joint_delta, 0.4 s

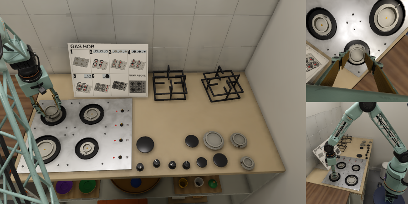R joints -22 37 106 0 37 -11, 722 276 66, 0 0 -100, -54 84 0, 65. Torso joints 101. Camera 30 -201 1005, 61 -4 -79, -3 -100 3

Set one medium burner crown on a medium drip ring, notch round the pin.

R500509503499489501495
